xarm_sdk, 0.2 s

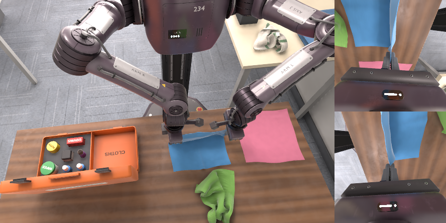R 403 -81 109, -10 0 -100, 100 -1 -10, 2. L 398 147 78, -15 0 -99, -99 0 15, 2. Base. Camera 770 -135 939, -50 5 -86, 12 99 -2
right.set_servo_cartesian([403.3, -80.9, 109.3, -174.4, 0.1, 89.7])
right.set_gripper_position(12)
left.set_servo_cartesian([398.3, 147.2, 78.1, 171.3, 0.3, -89.9])
left.set_gripper_position(15)
base.move(0.0, 0.0, 0.0)

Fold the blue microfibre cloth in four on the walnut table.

right.set_servo_cartesian([422.6, -82.3, 99.5, -171.1, -0.1, 89.7])
right.set_gripper_position(4)
left.set_servo_cartesian([413.5, 147.1, 70.8, 166.7, 0.5, -90.0])
left.set_gripper_position(3)
